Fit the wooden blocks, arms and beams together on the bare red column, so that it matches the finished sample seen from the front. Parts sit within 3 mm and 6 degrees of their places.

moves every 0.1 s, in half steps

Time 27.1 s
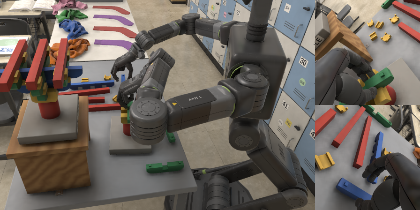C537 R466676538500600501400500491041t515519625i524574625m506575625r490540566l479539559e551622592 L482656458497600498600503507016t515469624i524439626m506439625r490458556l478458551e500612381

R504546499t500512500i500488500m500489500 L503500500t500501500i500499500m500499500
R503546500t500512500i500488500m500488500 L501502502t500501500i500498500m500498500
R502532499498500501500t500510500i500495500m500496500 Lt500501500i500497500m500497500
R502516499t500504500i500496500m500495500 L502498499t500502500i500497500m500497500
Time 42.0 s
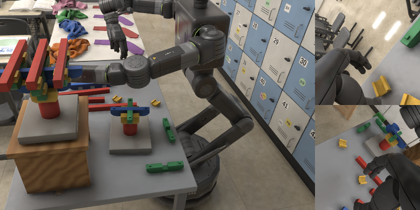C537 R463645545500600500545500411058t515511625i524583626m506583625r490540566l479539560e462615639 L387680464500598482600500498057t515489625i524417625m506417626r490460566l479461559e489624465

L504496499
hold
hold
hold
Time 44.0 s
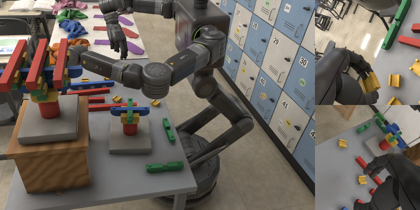C537 R464645545500600500545500411058t515511625i524583626m506583625r490540566l479539560e462615639 L410658471493598484593501464030t515477624i523432625m506433625r490459559l479461554e506617440

L612454547500536497500r500499497l500499498e560482447
L610454549500536497500
L610454549500536497500
L611454546502538499500r500499499l500499499
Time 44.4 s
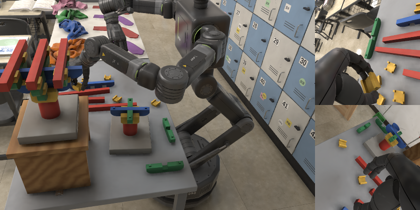C537 R464645545500600500545500411058t515511625i524583626m506583625r490540566l479539560e462615639 L431650480490598485582500443030t515477624i523432625m506433625r490459557l479460552e518614431

L613452536502538499500
L615452519502536499500
L613456489502536499500r500499499l500499499
L607462460500536497500
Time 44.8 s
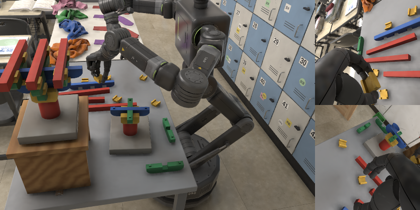C537 R464645545500600500545500411058t515511625i524583626m506583625r490540566l479539560e462615639 L452642482486598488566501425030t515477624i523432625m506433625r490458556l478458551e531612424

L596468431500536497500
L585474411500536497500
L576476401502536499500
L572478399502536499500
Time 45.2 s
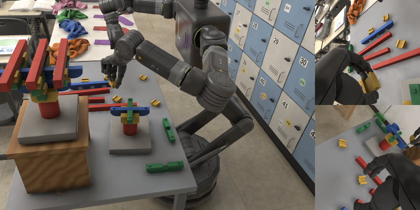C537 R464645545500600500545500411058t515511625i524583626m506583625r490540566l479539560e462615639 L468637465484598492547500412030t515477624i523432625m506433625r490457556l478458550e550611419

L572478399500536500500
L573482400500536500500
L567500403499536498500
L557522409500536497500
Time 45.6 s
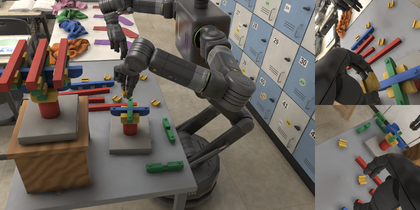C537 R464645545500600500545500411058t515511625i524583626m506583625r490540566l479539560e462615639 L482636447483598495525500403030t515477624i523432625m506433625r490457556l478458550e564610418

L535548432500532497500
L515562459500526500500
L500562484500518500500
L496548495500510500500
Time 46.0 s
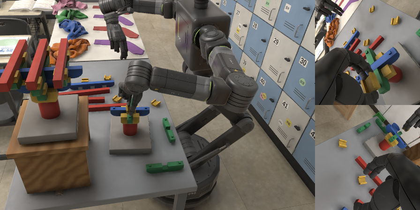C537 R464645545500600500545500411058t515511625i524583626m506583625r490540566l479539560e462615639 L484647439483598499509501400030t515477624i523432625m506433625r490457556l478458550e567610418

L496526501499506498500
hold
hold
hold
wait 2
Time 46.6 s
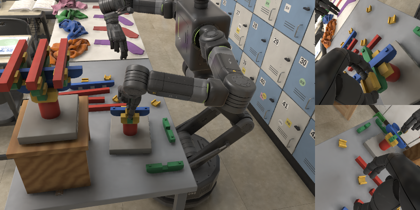C537 R464645545500600500545500411058t515511625i524583626m506583625r490540566l479539560e462615639 L484650439483599499507500400030t515477624i523432625m506433625r490457556l478458550e565611418

L501498504
hold
hold
hold
L501500502501504504500
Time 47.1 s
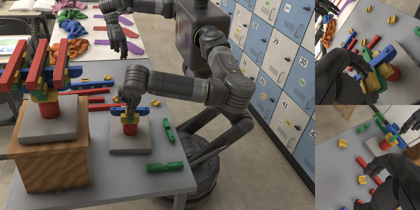C537 R464645545500600500545500411058t515511625i524583626m506583625r490540566l479539560e462615639 L484650439483599499507500400030t515477624i523432625m506433625r490457556l478458550e565611418

L501502502501508507500
L501504502501506507500
L501504504
L501506504
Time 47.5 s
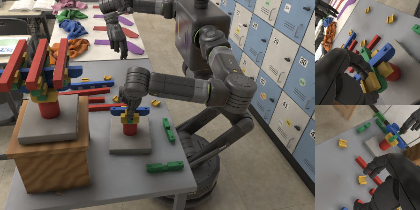C537 R464645545500600500545500411058t515511625i524583626m506583625r490540566l479539560e462615639 L484651439479598500504501400030t515477624i523432625m506433625r490457556l478458550e566611418

L501506504
L501504502
hold
hold
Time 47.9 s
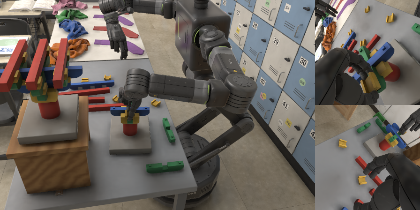C537 R464645545500600500545500411058t515511625i524583626m506583625r490540566l479539560e462615639 L484652439479598500504501400030t515477624i523432625m506433625r490457556l478458550e567611418

hold
R491504520500506500500 Lt500493499i500503500m500504499
R478512539500512500500 L503500503t501500500i500501500m500501500
R466520562500518500500 L501500504t500501500i500499500m500499500
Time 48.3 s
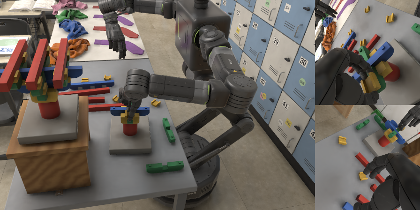C537 R462646547500600500542500409058t515511625i524583626m506583625r490540566l479539560e464616642 L484652439479598500504501400031t515478624i524432626m506432626r490457556l478458550e567611418

R456526575500522500500 L501500504t500502500i500498500m500498500
R449532589500526500500 Lt500502500i500497500m500497500
R442534600500528500500e552508579 L501494502t500502500i500497500m500497500
R439536605500530500500e555504576 L499482506t500507500i500491500m500490500r500500503l500501503
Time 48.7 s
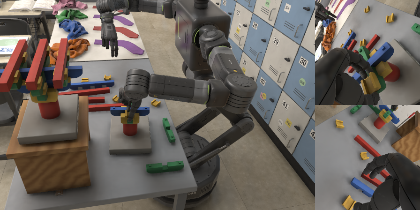C537 R452652563500600500527500404058t515511625i524583626m506583625r490540566l479539560e472618656 L484652439479598500504501400036t516480624i524429626m506430626r490457556l478458550e567611418

R439536605500532500500e555504566 L499468514t500510500i500488500m500487500r500501504
R439538605500532500500e554504559 L495464535501502494500r500502507l501502506
R441536604500530500500 L489464559500500490500l501501503
R444534596500528500500 L482476582500500484500t500501500r500500504l501502504e452498498
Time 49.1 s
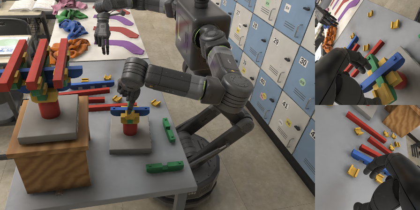C537 R439660586500600500503500400058t515511625i524583626m506583625r490540566l479539560e482619668 L482646447483599500504501400058t515490624i524417626m507417626r490459563l479460556e563611418

R449530586500524500500 L479486597500500482500r500500502l501501503e439498501
R458524568501520502500 L479492597499500480500r500500502e433504504
R467518554501516502500 L483496592500500482500l500500502e431508508
R483510530501510502500 L486498574500500484500r500500502
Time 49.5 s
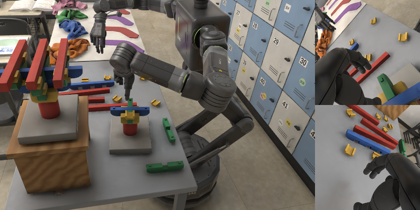C537 R431665598500600500491500400058t515511625i524583626m506583625r490540566l479539560e488620673 L479645465496600500504500400058t515489624i524417626m507417626r490459565l479461559e551612419

L490500557501500489500r500501501
L496500532
L500498513
L501498502
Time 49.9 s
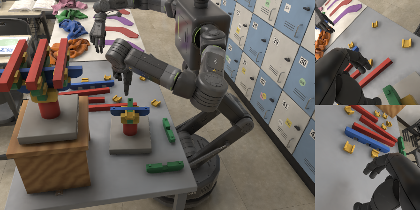C537 R431665599500600500490500401058t515511625i524583626m506583625r490540566l479539560e488619673 L478645471500600500504500400058t515489624i524417626m507417626r490460566l479461559e545612420

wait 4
R502498499
L502500499
hold
hold
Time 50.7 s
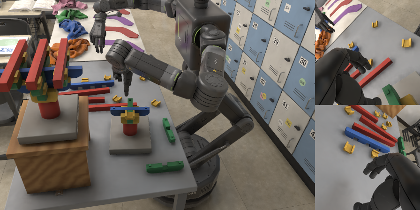C537 R431665599500600500490500401058t515511625i524583626m506583625r490540566l479539560e488619673 L478645470500600500504500400058t515489624i524417626m507417626r490460566l479461559e545613420

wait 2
B499500507
B497501518
B495501532
B494502544
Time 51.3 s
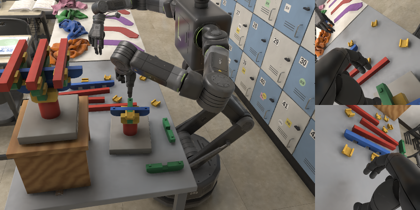C537 R430665593500600500494500400058t515511625i524583626m506583625r490540566l479539560e484619670 L483645467500600500508500400058t515489624i524417626m507417626r490460566l479461559e553613419

B492502556
B491503566
B489502573
B489502577
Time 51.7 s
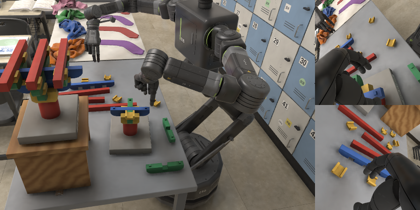C537 R429665573500600500510500400058t515511625i524583626m506583625r490540566l479539560e469619655 L500645456500600500524500403058t515489624i524417626m507417626r490460566l479461559e581613421

B488503579
B489503579
B489503577
B490502573
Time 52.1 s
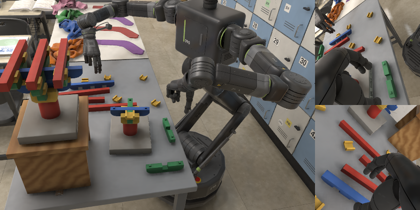C537 R435665540500600500534500406058t515511625i524583626m506583625r490540566l479539560e454619632 L533645445500600500547500412058t515489624i524417626m507417626r490460566l479461559e616613429

B491502566
B492502556
B493502545
B495501533
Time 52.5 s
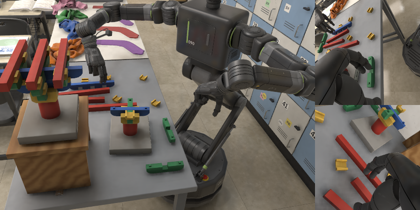C537 R442665520500600500550500413058t515511625i524583626m506583625r490540566l479539560e446619614 L555645443500600500561500421058t515489624i524417626m507417626r490460566l479461559e640613441

B497501519
hold
hold
hold
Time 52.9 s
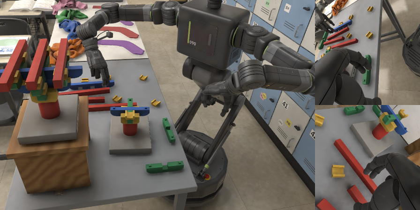C537 R445665516500600500552500415058t515511625i524583626m506583625r490540566l479539560e445619610 L560645443500600500564500423058t515489624i524417626m507417626r490460566l479461559e644613444

hold
hold
L483502511500498500500
L464508522502496499500
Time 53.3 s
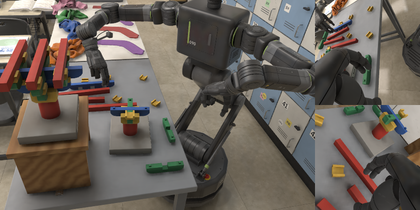C537 R444665516500600500552500415058t515511625i524583626m506583625r490540566l479539560e445619610 L560645443500600500564500423058t515489624i524417626m507417626r490460566l479461559e644613443

L441512536502494499500
L426516543503492497500
L410518551503490497500
L399522557503490497500e417508475
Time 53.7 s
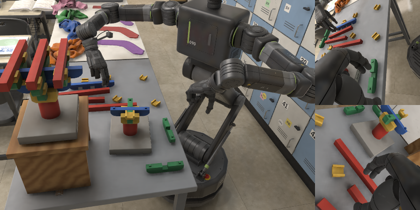C537 R444665516500600500552500415058t515511625i524583626m506583625r490540566l479539560e445619610 L548648450501600502567500426058t515489624i524417626m507417626r490460566l479461559e633615439

L396522560503490497500
L395522561503488497500
L395522561503488497500
L396524563502488499500
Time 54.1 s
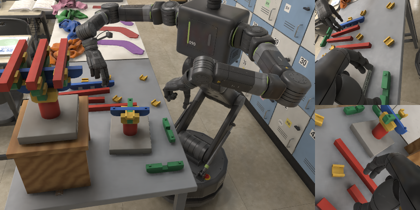C537 R444665516500600500552500415058t515511625i524583626m506583625r490540566l479539560e445619610 L525653462504600504573500432058t515489624i524417626m507417626r490460566l479461559e614617436

L399524566502488499500e398508502
L405524573503488497500e403506508
L418522586504488499500e411506511
L433522597504488499500e419508515
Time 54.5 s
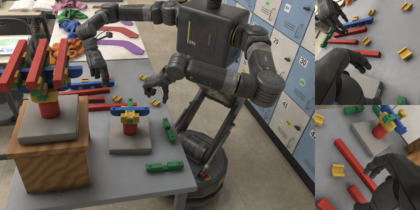C537 R444665516500600500552500415058t515511625i524583626m506583625r490540566l479539560e445619610 L506658476506600507578499437058t515489624i524417626m507417626r490460566l479461559e595618437

L454522608503488500500e430506516
L469518616503490500500
L483518621504490499500
L487516622504488499500
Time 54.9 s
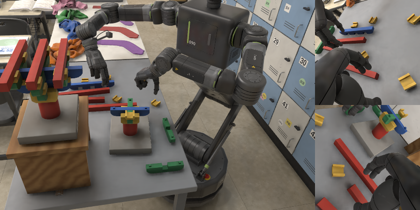C537 R444665516500600500552500415058t515511625i524583626m506583625r490540566l479539560e445619610 L499662498507599509582500443058t515489624i524417626m507417626r490460566l479461559e582620440

L490516623504488499500
L490516623504488499500
L489516621506488498500
L489518621506488498500e420510548
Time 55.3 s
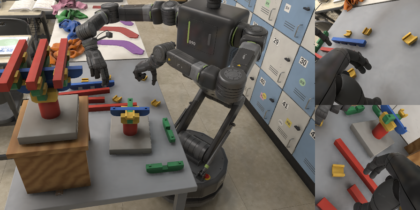C537 R444665516500600500552500415058t515511625i524583626m506583625r490540566l479539560e445619610 L496666521508599513586500450058t515489624i524417626m507417626r490460566l479461559e568622447

L489516621504488499500e418514558
L490516620504490499500e420518566
L490516623504490499500
L490520617504488499500
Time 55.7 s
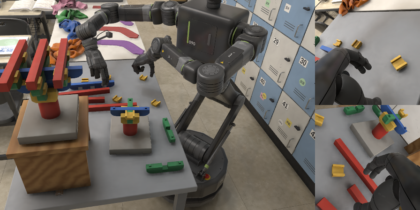C537 R444665516500600500552500415058t515511625i524583626m506583625r490540566l479539560e445619610 L494669542508598516589500455058t515489624i524417626m507417626r490460566l479461559e553625459

L491524609504488499500
L493528592504490499500e455546574
L495536566e477562560
L498538541e496568545
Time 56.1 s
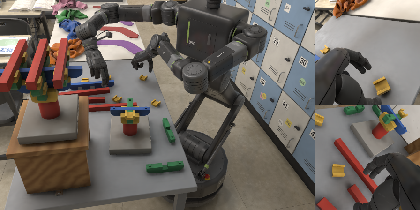C537 R444665516500600500552500415058t515511625i524583626m506583625r490540566l479539560e445619610 L491675563508598519592500461058t515489624i524417626m507417626r490460566l479461559e544634472

L501526517500498500500e503548526
L502510506
hold
hold
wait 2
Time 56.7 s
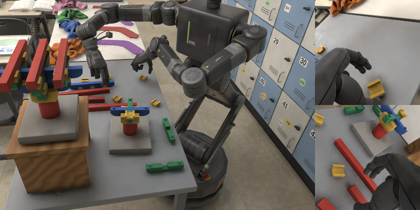C537 R444665516500600500552500415058t515511625i524583626m506583625r490540566l479539560e445619610 L491679566508598519593500462058t515489624i524417626m507417626r490460566l479461559e544640476

hold
L503498497
hold
hold
hold
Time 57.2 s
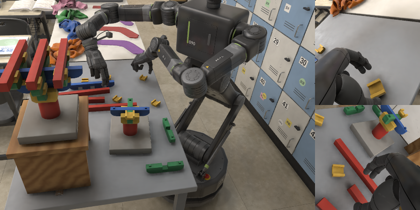C537 R444665516500600500552500415058t515511625i524583626m506583625r490540566l479539560e445619610 L491679565508598519593500462058t515489624i524417626m507417626r490460566l479461559e545640475

R488500489500506500500 L502520499t500497500i500502500m500503500e511528507
R472504476500514500500 L502540499t500492500i500508500m500509500e521554513
R452510461500524500500 L503550497t500488500i500512500m500512500e528568518
R442514452500528500500 L503540500500500503500t500489500i500512500m500513500e525558518
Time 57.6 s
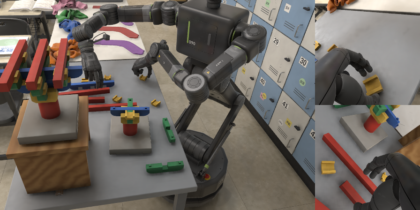C537 R438667511500600500543500410058t515511625i524583626m506583625r490540566l479539560e444620607 L491686565508598519593499462040t515481625i524426626m506426626r490460566l479461559e548648477

R431516445500534500500 L503524500t500490500i500506500m500506500e516536513
R423516439498538501500 L503510500t500497500i500506500m500506500e506516508
R419518437500540503500 Lt500500499i500502499m500502499
R418520435500540503500 Lt500495499i500505499m500505498r500499499l500500499
